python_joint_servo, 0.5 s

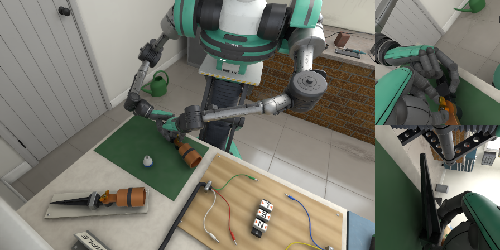R joints -1 41 -11 103 100 -79 -152, 362 -152 844, 48 63 -61, -79 61 0, 27, tips 15 24 124, 24 67 125, 5 66 125, -10 43 56, -22 42 51. L joints 76 10 -94 75 109 -61 -68, 392 -116 882, 2 1 -100, 55 84 2, 2, tips 16 -37 125, 15 -63 125, 6 -44 73, -10 -40 65, -21 -39 59. Torso joints 314. Base. Camera 857 70 1481, -66 -21 -72, -33 94 3
right.servo_j([-0.022, 0.719, -0.200, 1.796, 1.737, -1.384, -2.647])
right.gripper.move(0.027)
right.move_thumb(0.015, 0.024, 0.124)
right.move_index(0.024, 0.067, 0.125)
right.move_middle(0.005, 0.066, 0.125)
right.move_ring(-0.010, 0.043, 0.056)
right.move_little(-0.022, 0.042, 0.051)
left.servo_j([1.333, 0.178, -1.641, 1.312, 1.897, -1.072, -1.185])
left.gripper.move(0.002)
left.move_thumb(0.016, -0.037, 0.125)
left.move_index(0.015, -0.063, 0.125)
left.move_middle(0.006, -0.044, 0.073)
left.move_ring(-0.010, -0.040, 0.065)
left.move_little(-0.021, -0.039, 0.059)
torso.move(0.314)
base.move(0.000, 0.000, 0.000)

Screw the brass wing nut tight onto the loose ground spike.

right.servo_j([-0.016, 0.716, -0.208, 1.787, 1.734, -1.387, -2.646])
right.gripper.move(0.012)
right.move_thumb(0.023, 0.066, 0.105)
right.move_index(0.021, 0.047, 0.118)
right.move_middle(0.005, 0.045, 0.115)
right.move_ring(-0.010, 0.043, 0.055)
left.servo_j([1.350, -0.076, -1.613, 0.944, 1.987, -1.509, -1.786])
left.gripper.move(0.003)
left.move_thumb(0.017, -0.036, 0.125)
left.move_index(0.016, -0.065, 0.125)
left.move_middle(0.007, -0.044, 0.073)
